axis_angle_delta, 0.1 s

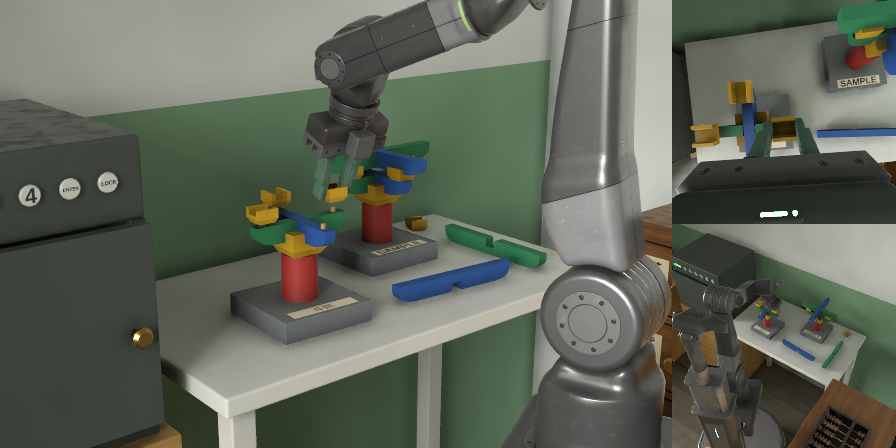R 482 -161 964, 33 -18 -93, -48 -88 0, 32. Base. Camera -103 1054 1310, 41 -87 -28, -90 -43 -1

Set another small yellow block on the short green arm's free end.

position: 0.1 0.1 -0.2; gripper: 0.0
base: 0.0 0.0 0.0
